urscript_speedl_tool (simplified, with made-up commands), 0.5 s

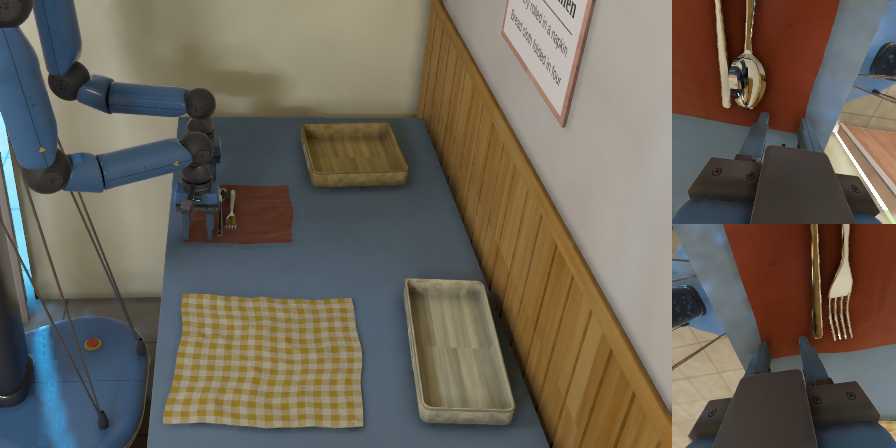R -247 1185 1650, 0 100 0, 100 0 7, 42. L -266 1185 1861, 0 100 0, -100 0 -8, 43. Base. Camera 1201, 4 57 82, 100 -6 0

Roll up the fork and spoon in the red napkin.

right: speedl(in_tool([-0.001, 0.001, 0.006, 0.00, 0.00, 0.00]), a=5)
right: rq_move(140)
left: speedl(in_tool([-0.001, 0.001, 0.008, 0.00, 0.00, 0.00]), a=5)
left: rq_move(142)
set_base([0.000, 0.000, 0.000])
